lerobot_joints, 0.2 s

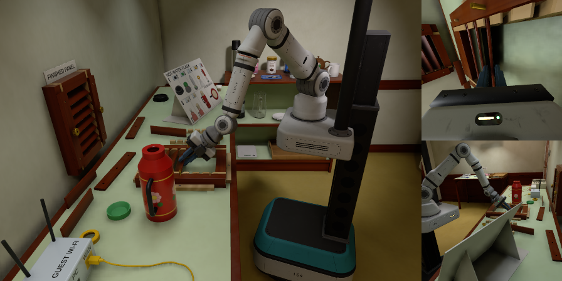R joints -59 45 112 -118 33 62, 470 473 836, 70 24 -67, -64 -22 -74, 14. Torso joints 484. Base. Camera -11 1323 1401, 35 -82 -44, -92 -38 -3
{"j1.pos": -58.8, "j2.pos": 44.8, "j3.pos": 111.9, "j4.pos": -118.4, "j5.pos": 32.6, "j6.pos": 61.9, "grip.pos": 13, "t1.pos": 484.4, "forward.pos": 0.0, "left.pos": 0.0, "turn_left.pos": 0.0}

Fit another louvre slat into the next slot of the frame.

{"j1.pos": -59.4, "j2.pos": 39.5, "j3.pos": 114.0, "j4.pos": -110.7, "j5.pos": 29.9, "j6.pos": 53.7, "grip.pos": 29, "t1.pos": 484.6, "forward.pos": 0.0, "left.pos": 0.0, "turn_left.pos": 0.0}
